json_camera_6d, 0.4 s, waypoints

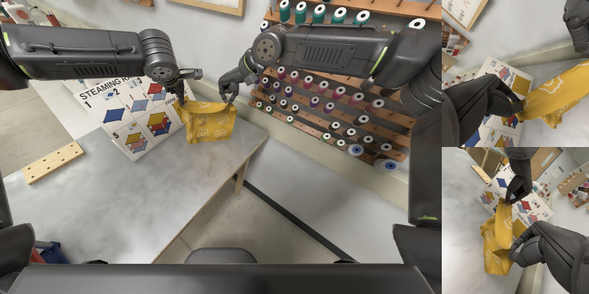R 24 -152 511, 0 61 79, -85 -42 32, 0, tips 12 34 103, 14 45 104, 6 38 53, -8 36 47, -18 35 43. L -129 -153 512, 0 61 79, 14 78 -61, 0, tips 12 -34 105, 14 -45 106, 5 -38 53, -8 -36 47, -18 -35 43. Base. Head 0 52. Camera 562, 0 -61 -79
{"right": {"position": [0.024, -0.152, 0.511], "rotation": [-0.526, 0.672, -0.521, -0.850, -0.419, 0.318], "gripper": 0.000, "thumb": [0.012, 0.034, 0.103], "index": [0.014, 0.045, 0.104], "middle": [0.006, 0.038, 0.053], "ring": [-0.008, 0.036, 0.047], "little": [-0.018, 0.035, 0.043]}, "left": {"position": [-0.129, -0.153, 0.512], "rotation": [0.991, -0.107, 0.084, 0.136, 0.783, -0.607], "gripper": 0.000, "thumb": [0.012, -0.034, 0.105], "index": [0.014, -0.045, 0.106], "middle": [0.005, -0.038, 0.053], "ring": [-0.008, -0.036, 0.047], "little": [-0.018, -0.035, 0.043]}, "base": [0.000, 0.000, 0.000], "head": [-0.001, 0.908]}

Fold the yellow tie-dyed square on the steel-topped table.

{"right": {"position": [0.024, -0.152, 0.511], "rotation": [-0.526, 0.672, -0.521, -0.850, -0.419, 0.318], "gripper": 0.000, "thumb": [0.014, 0.040, 0.101], "index": [0.015, 0.040, 0.102], "middle": [0.006, 0.038, 0.053], "ring": [-0.008, 0.036, 0.047], "little": [-0.018, 0.035, 0.044]}, "left": {"position": [-0.129, -0.153, 0.513], "rotation": [0.991, -0.108, 0.084, 0.137, 0.783, -0.607], "gripper": 0.000, "thumb": [0.014, -0.046, 0.101], "index": [0.015, -0.033, 0.101], "middle": [0.005, -0.037, 0.053], "ring": [-0.009, -0.036, 0.047], "little": [-0.018, -0.035, 0.043]}, "base": [-0.003, -0.004, 0.043], "head": [0.000, 0.908]}
